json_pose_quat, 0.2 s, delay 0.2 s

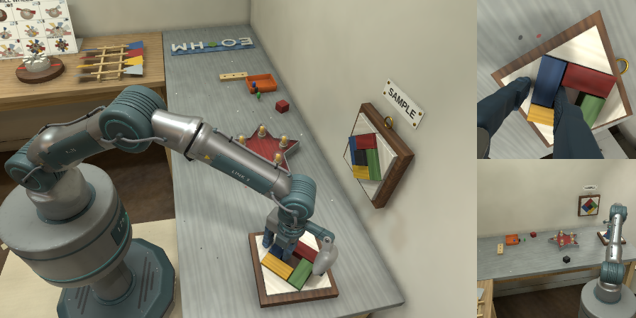R 684 -233 45, 0 -1 -100, 75 -66 0, 45. Base. Camera 526 -620 822, 6 70 -72, 100 -8 0
{"arm": {"position": [0.684, -0.233, 0.045], "rotation": [0.002, 0.912, 0.410, -0.003], "gripper": 0.045}, "base": [0.000, 0.000, 0.000]}

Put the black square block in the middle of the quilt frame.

{"arm": {"position": [0.684, -0.233, 0.052], "rotation": [0.003, 0.912, 0.410, -0.003]}}
